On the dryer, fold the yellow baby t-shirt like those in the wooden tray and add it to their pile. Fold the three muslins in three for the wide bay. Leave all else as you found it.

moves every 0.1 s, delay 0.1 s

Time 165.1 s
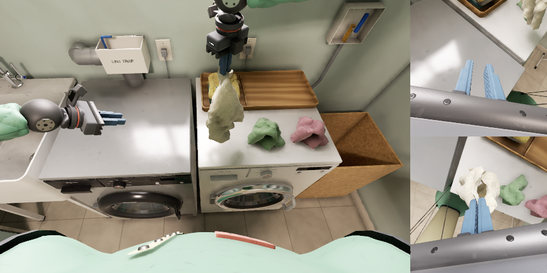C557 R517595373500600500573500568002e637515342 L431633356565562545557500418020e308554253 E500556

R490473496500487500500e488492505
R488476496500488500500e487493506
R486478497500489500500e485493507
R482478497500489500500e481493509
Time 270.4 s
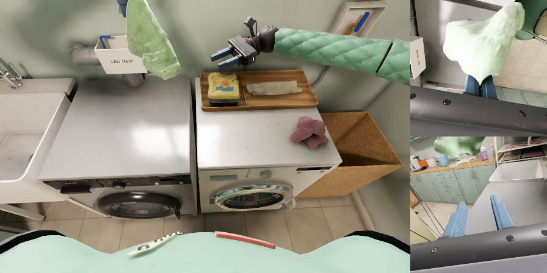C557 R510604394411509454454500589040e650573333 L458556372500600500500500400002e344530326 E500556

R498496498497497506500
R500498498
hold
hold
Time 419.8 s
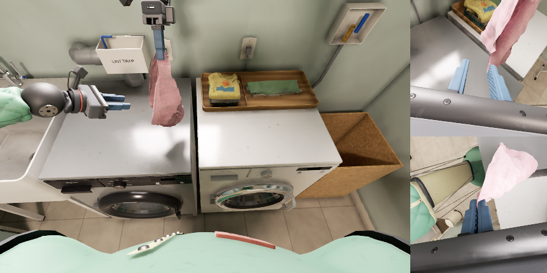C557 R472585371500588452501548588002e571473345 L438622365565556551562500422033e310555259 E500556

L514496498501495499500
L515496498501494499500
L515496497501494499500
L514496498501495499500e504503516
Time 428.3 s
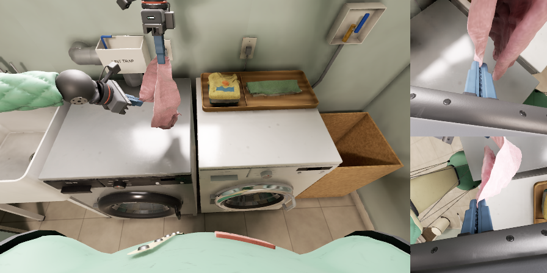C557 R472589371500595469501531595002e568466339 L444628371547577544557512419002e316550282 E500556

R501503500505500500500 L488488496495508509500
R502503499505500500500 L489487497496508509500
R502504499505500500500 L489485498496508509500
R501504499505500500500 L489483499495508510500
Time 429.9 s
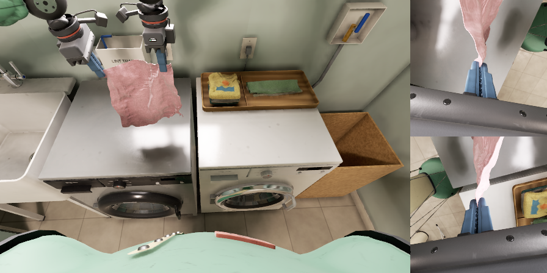C557 R472596373500600494501506600002e558457331 L423599373510599505509504400002e322529290 E500556

R501499500505500500500 L496492499496508509500
L498495498497505506500
L500497498
hold
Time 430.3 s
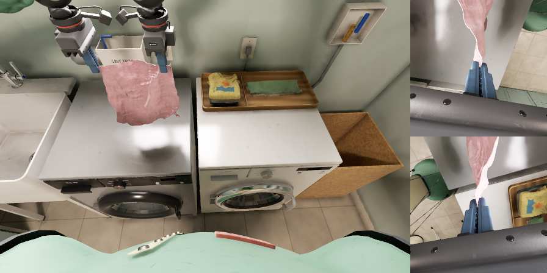C557 R472596373500600499501501600002e556455329 L421596373500600500500500400002e324527294 E500556

hold
hold
hold
hold
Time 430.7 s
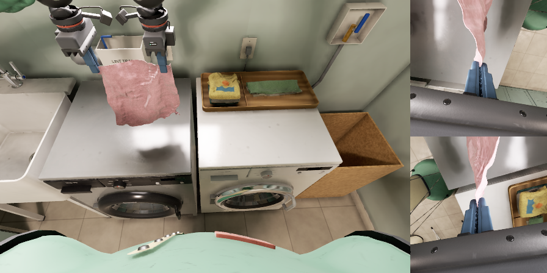C557 R472596373500600499501501600002e556455329 L421596373500600499500499400002e324526294 E500556

hold
hold
hold
hold
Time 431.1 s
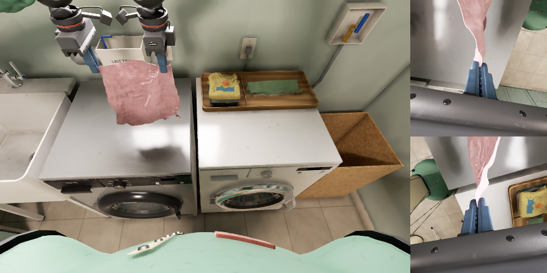C557 R472596373500600499501501600002e556455329 L421596373500600499500499400002e324526294 E500556

hold
hold
hold
hold
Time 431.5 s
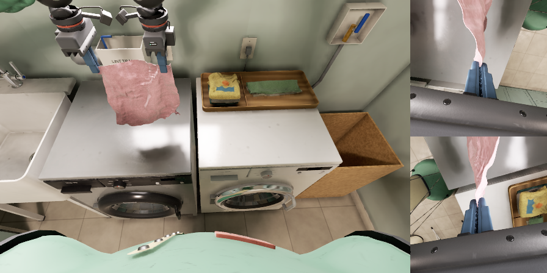C557 R472596373500600499501501600002e556455329 L421596373500600499500499400002e324526294 E500556

hold
hold
hold
hold
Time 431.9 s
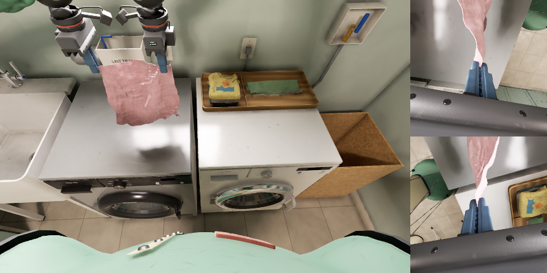C557 R472596373500600499501501600002e556455329 L421596373500600499500499400002e324526294 E500556

hold
hold
hold
hold
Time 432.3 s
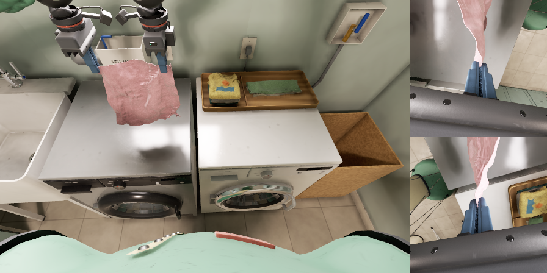C557 R472596373500600499501501600002e556455329 L421596373500600499500499400002e324526294 E500556

hold
hold
hold
R501499501 L500499501
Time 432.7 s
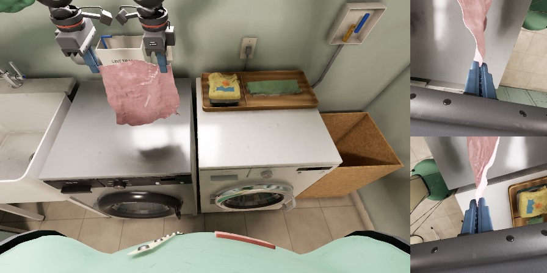C557 R472596373500600499501501600002e556455329 L421596373500600499500499400002e324526294 E500556

R500499504 L499499505
R499500510 L498499510
R498500515e503520519 L496499515
R498501520e510527525 L494500519
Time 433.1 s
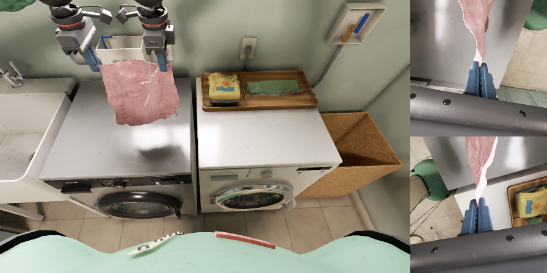C557 R472596376500600499501501600002e557458332 L420596376500600499500499400002e325526296 E500556

R498501524e513533529 L493500523
R498502526e511535529 L493501526
R496501527e505533525 L491501528
R495502528e505536526 L490501528
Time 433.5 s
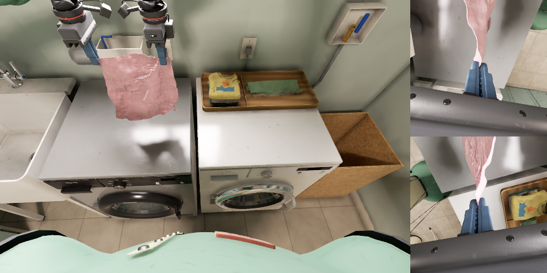C557 R470597385500600499501501600002e562466339 L417597385500600499500499400002e326526299 E500556

R495502529e503537526 L489500529
R496503530 L490500530
R496503529 L491502529
R496504527 L492503526
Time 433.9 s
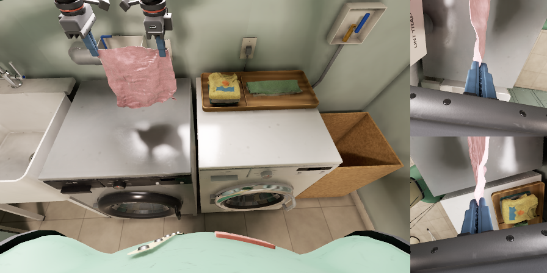C557 R468599399500600499501501600002e564478347 L412599399500600499500499400002e330526305 E500556

R497504525 L492502524
R498504520e493529516 L494502520
R498505516e498534518 L495503517
R499506512e497530515 L497503512
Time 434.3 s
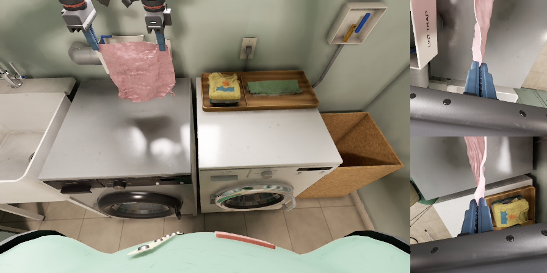C557 R466602409500600499501501600002e564486352 L409601409500600499500499400002e333527309 E500556

R500507507e493522511 L499504506
R501509502502500500500e491516508 L500508501502500500500
R501514497503500500500e490515507 L500513497
R501520494503500500500e490518508 L501519494502500500500e502508505
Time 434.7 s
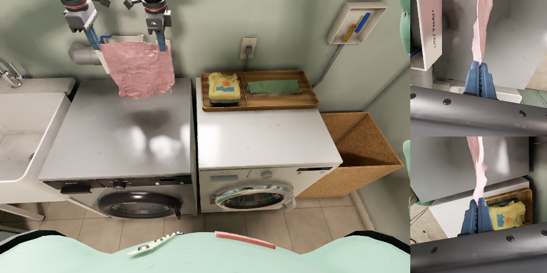C557 R465606412500600500501500600002e562490353 L407604412500600501500501400002e333529309 E500556

R500524493503500500500e495525511 L501524493503500500500e501510504
R501526492503500500500e500530514 L501526492503501500500e501511502
R502524491503500501500 L502525491503501500500
R502521489504500501500 L502520489504500500500
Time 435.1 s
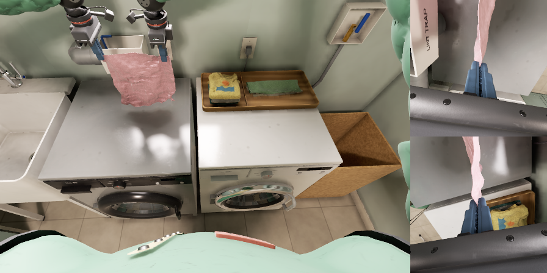C557 R466617409500600504501496600002e564496357 L408615409500600504500504400002e332532308 E500556

R501517486505500500500e494515506 L501518485505500500500
R500515481506500500500e498518507 L500515481505500500500
R501514479506500500500e496514506 L501514478505500500500
R501514477505500500500 L502513477505500500500
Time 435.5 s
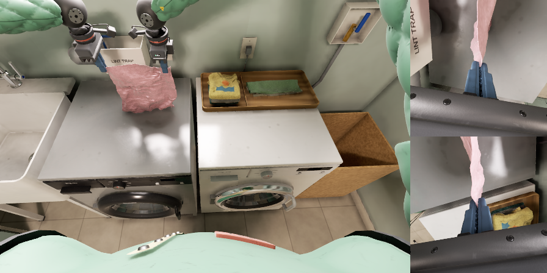C557 R465624403500599511501489599002e564497357 L407623403500599511500511401002e327535302 E500556

R501513477505500500500e492509504 L502513476505500500500
R501515476505500500500e496515506 L501515475505500500500
R502515476506500500500e495514505 L501515475506500500500
R502515476506500500500e494516506 L502515476506500500500
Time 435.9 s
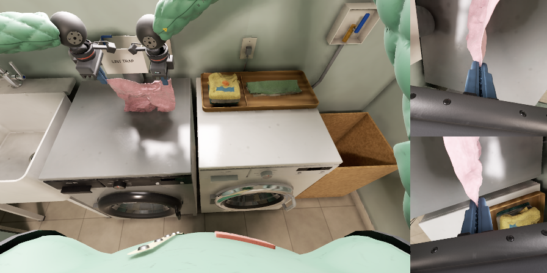C557 R465630396500598517501483598002e563498358 L408629395500598517500517402002e324538297 E500556

R501516476506500500500e496519507 L501515476506500500500
R500516476506500500500e490516506 L501516476506500500500
R501517476506500500500e486512504 L501517475506500500500
R501516475507500500500e494522508 L501516475506500500500
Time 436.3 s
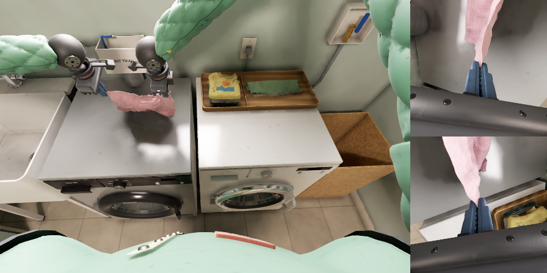C557 R465638385500596527501473596002e559501359 L408636384500596527500527404002e319543287 E500556

R501517475507500500500e498529510 L501516475506501500500
R502516476506501500500 L502516476506501501500
R501516476506500500500 L502516476506500501500
R501516476506500500500 L501517475506500500500
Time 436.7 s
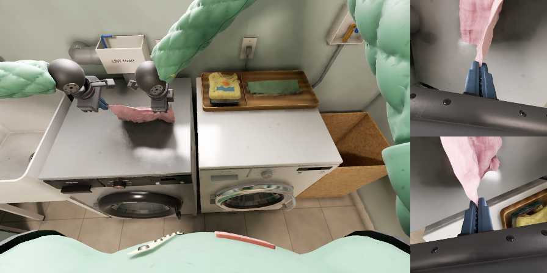C557 R465645376500594535501465594002e558508361 L408643375500594535499535406002e316548280 E500556

R501517474505500500500 L501517474506500500500
R501517475505500500500e482517504 L501517474505500500500
R501516476505500500500e480517503 L501516475505500500500
R501517475505500500500e479520503 L502517475505500500500
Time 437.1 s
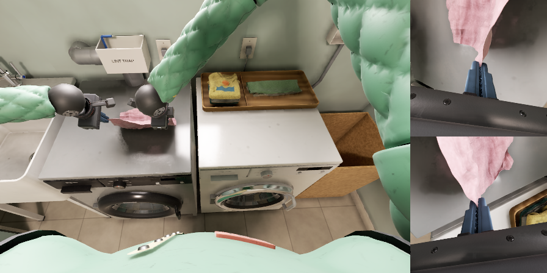C557 R465652367500591541501459591002e553512363 L408650366500591541500541409002e314551275 E500556

R501517475505500500500e481522503 L501517475505500500500e497513486
R501516476505500500500e489530505 L502516476505500500500e498513486
R501515477505500500500e498538508 L501515477505500500500
R502515478504500500500e496536506 L502514478504500500500
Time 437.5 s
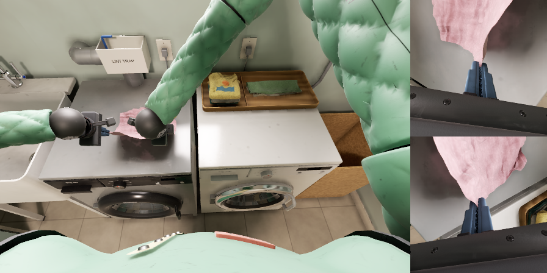C557 R465659357500588547501453588002e547521364 L408658356500588548500548412002e312556268 E500556

R502516478503500500500e486526502 L501515477503500500500
R501516476503500500500e484524501 L501516476502500500500
R500515476503500500500e492531503 L500515476502500500500
R500514478503500500500e500539504 L501515478502500500500
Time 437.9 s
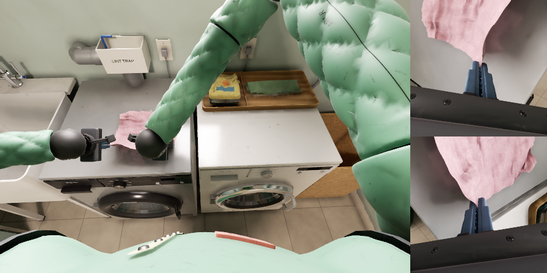C557 R465667347500585552501448585002e543536366 L408666346500585552500552415002e311559263 E500556

R501512481e499533502 L502513481503500500500e500509494
R502509486503500500500 L502509486e500509494
R502506491 L501505490502500500500
R501502494502500500500 L501501495502500500500
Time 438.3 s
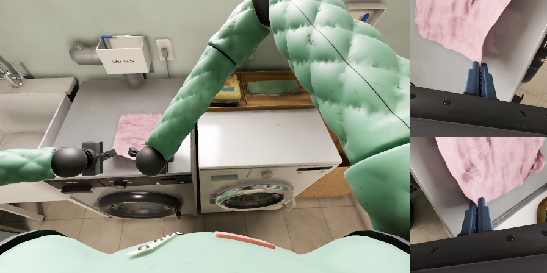C557 R465672341500584555501445584002e543544367 L408671340500584554500554416002e311562261 E500556

hold
hold
L501498499
hold
hold
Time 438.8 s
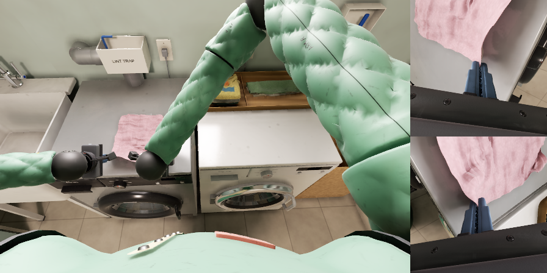C557 R465673340500583556501444583002e541546367 L408671339500583556500556417002e311562260 E500556

R500496501495500500500 L500496501495500500500
R500494503490500500500 L500494504491500500500
R502492506488500501500 L501492506488500500500
R502492507488500501500 L502491507488500501500
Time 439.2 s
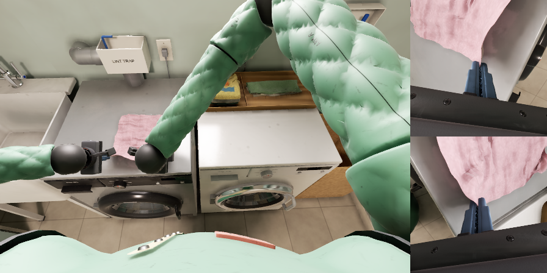C557 R465672341501588548501452588002e545544367 L408670340500588548500548412002e311561261 E500556

R501492507488500500500 L501491508488500501500
R501492507488500500500 L500492508488500500500
R501492509488500500500e519493501 L500491510488500500500
R501492509488500500500e518492501 L500492511488500500500
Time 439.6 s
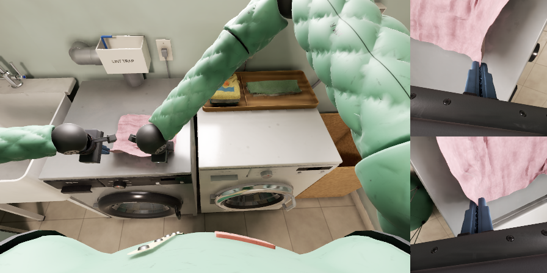C557 R465668345500595530501470595002e557539368 L407667344500595530500530405002e312559267 E500556

R501493511488500500500e518496501 L501493511487500500500
R501494511488500500500e518501501 L500494513487500500500
R502496513487500500500e517503501 L501494514488500500500
R501497512487500501500 L501496514488500500500
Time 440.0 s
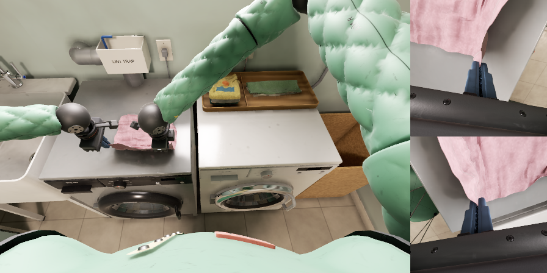C557 R465667349500599515501485599002e563538368 L407665349500599515500515401002e314557274 E500556

R501497513488500501500 L501497514488500500500
R501499512488500500500 L500499514488500500500
R501499513488500500500 L500500514488500500500
R501501512488500500500 L500501514488500500500
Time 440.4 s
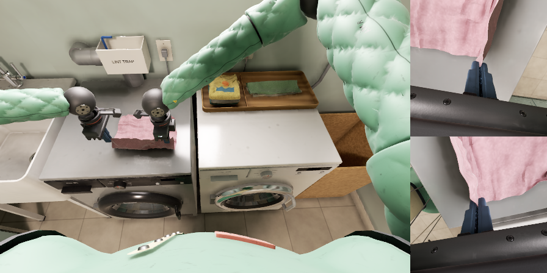C557 R465667355500600495501505600002e571542368 L407666356500600495500495400002e318557286 E500556

R501503511487500500500 L501502514487500500500
R502504511487500500500 L501503513488500500500
R501505511488500500500 L501505512488500500500
R501505510488500500500 L500506511488500500500
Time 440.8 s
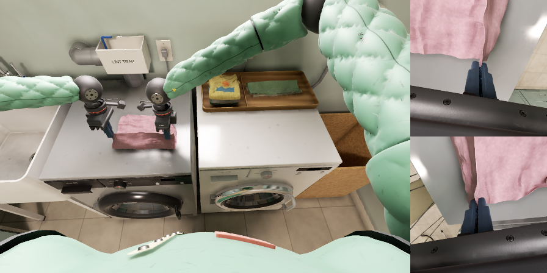C557 R465669360500598479501521598002e574549368 L407667361501598480500480402002e322557294 E500556

R501506509488500500500 L501507510488501501500e518504532
R501507508488500500500 L501507509488500501500e520506533
R501507507488500500500 L500507509488500500500e520508531
R501507506488500501500 L500508508488500500500
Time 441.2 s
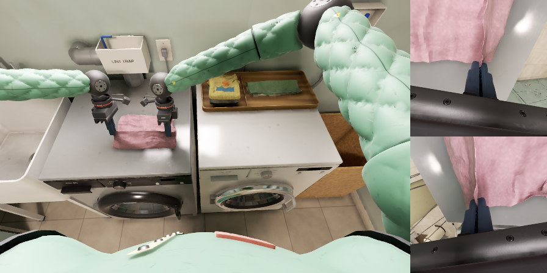C557 R465671364500593462501538593002e576558367 L407670365500593463500463407002e328558305 E500556

R501507506488500501500 L500508506488500500500
R501508504488500500500 L501509505488500500500
R501507503488500500500 L500508504488500500500
R501507502488500500500 L501508503488500500500
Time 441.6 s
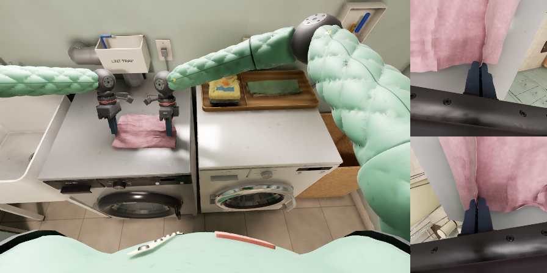C557 R465675366499585447500553585002e575569366 L407674368500585447500447415002e334561313 E500556

R501506502488500500500 L501506502488500501500
R501505501489500500500 L501505501488501501500
R501503500493500500500 L501503500493500500500
L500500499497500500500
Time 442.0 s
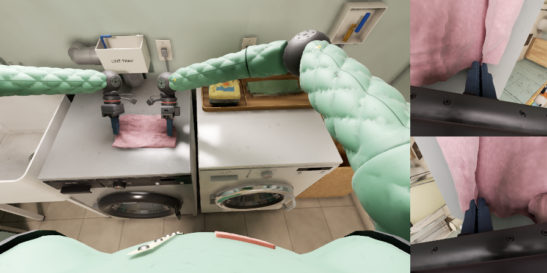C557 R465678367499574433500567574002e572579364 L406678369500574433500433426002e341566321 E500556

Le508502509
Re491502500
hold
hold
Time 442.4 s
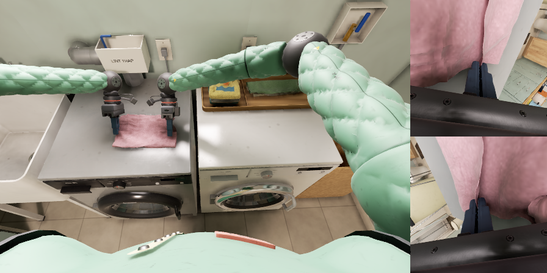C557 R465677367499574433500567574002e572578364 L406677369500574433500433426002e342565322 E500556

hold
hold
hold
R502498499
hold
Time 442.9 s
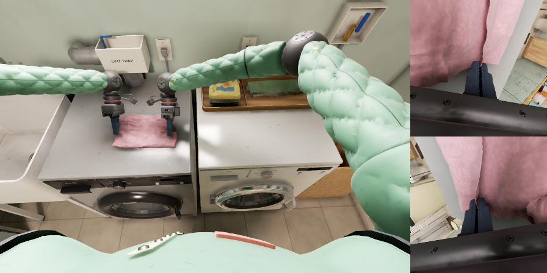C557 R465678367499574433500567574002e572578364 L406677369500574433500433426002e342565322 E500556

hold
R501499499
hold
R501499499500500500510 L501498499500500500510
R501498499500500500507 L501498499500500500507
hold
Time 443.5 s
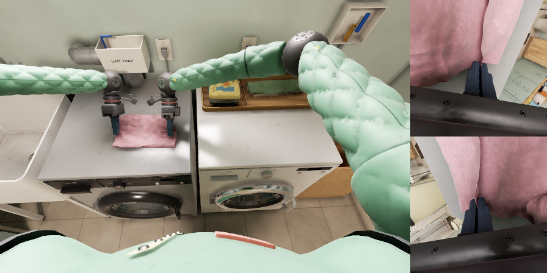C557 R465678367499574433500567574008e572578364 L406677369500574433500433426002e342565322 E500556

hold
hold
hold
R501498499500500500509 L501497499500500500509
R501497499 L501496499
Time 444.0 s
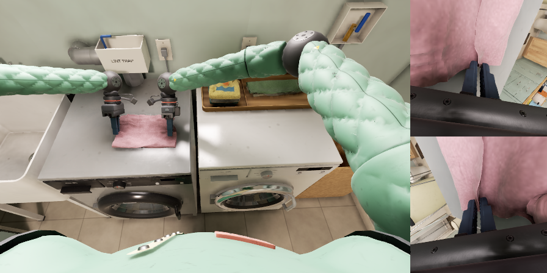C557 R465678367499574433500567574007e572578364 L406677369500574433500433426007e342565322 E500556

R501495500 L501494500
R501492502 L500493501
R501489505 L500491504
R501487509 L499489507
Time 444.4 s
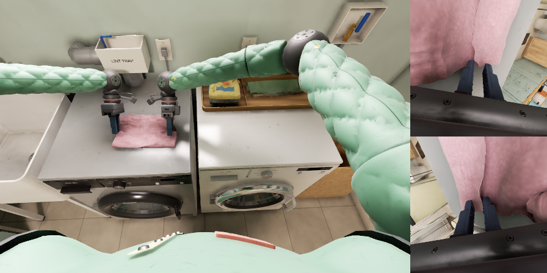C557 R465676368499574433501567574016e572577364 L406675370500574433500433426016e342564322 E500556

R500486511 L499488509
R500486512 L499489510
R501488513501501500503 L500491511502500500503
R501490515502502500500 L501494513504499500500
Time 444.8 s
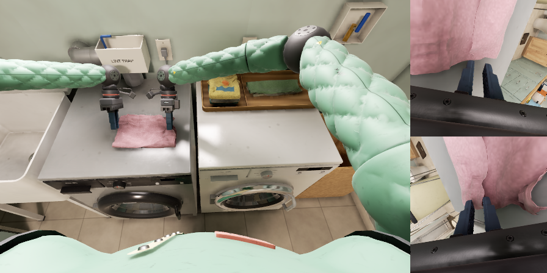C557 R465671373499574433501567574016e572574365 L406672374500574433500433426016e342563323 E500556

R501492516503503500505 L502496514506498501504
R501493518503503500500 L503497517507498501500e509500510
R501493521503504500503 L503496519507498501503e510499511
R501493522503504500500 L503497520507498500500
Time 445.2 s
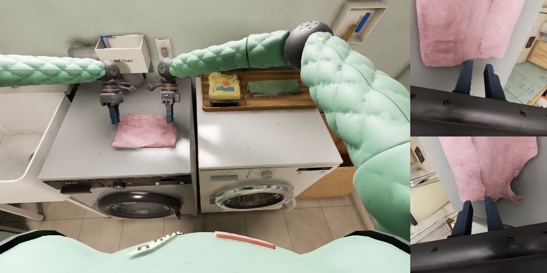C557 R465668381497576436504564576024e572572365 L406671381501579439502439421023e343561324 E500556

R501492523504504499503 L503497520508499500500
R501493523504503499500 L503498520508499501500
R501493522503503500503 L503497519507498501504
R501495521503503500500 L503498519507498500500
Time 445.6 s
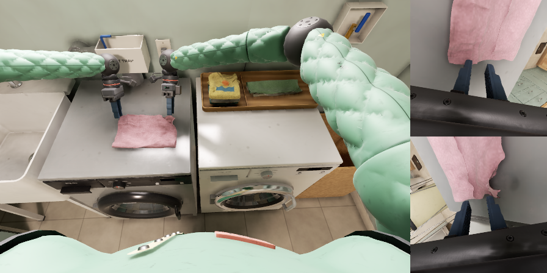C557 R465666389495579439508561579027e571571365 L407670389502585447504447415023e344561325 E500556

R501495519503503500503e486501500 L503498517507498500500e510502509
R501495516504504500500 L503498515507498501500
R501496512504504500500 L502498511507498501505
R501498508503503500500 L502498508508499500500
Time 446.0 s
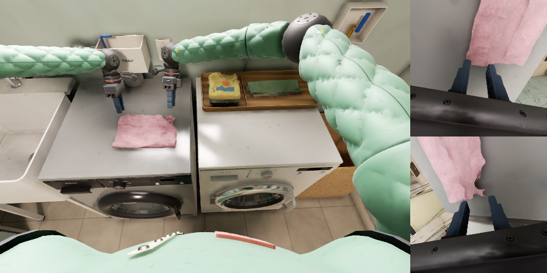C557 R466664398491582443513557581033e570568366 L408670397503590456507456410032e345560326 E500556

R501498504503502500500 L501498504506499500500
L501498501
R501498499500501500503
hold
